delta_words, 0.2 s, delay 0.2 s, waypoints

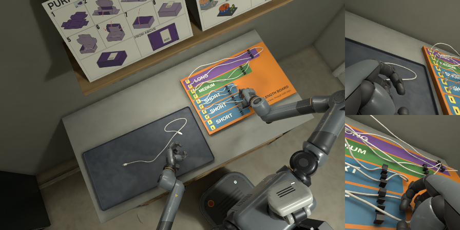R 315 1477 526, -14 99 -1, -4 0 100, 6, tips 17 30 108, 25 62 109, 6 44 75, -13 40 67. L -18 1425 243, 73 53 44, 60 -19 -77, 10, tips 17 -28 107, 26 -64 109, 6 -44 75, -13 -40 67. Base. Camera 1508, -5 96 29, 100 5 0

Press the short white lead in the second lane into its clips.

R up 2 near 1 tipaway 0 close 6t500505500i500495500m500499500r500500499 L left 1 up 1 open 1t500500500i500500500m500500499r500500500 B500500500
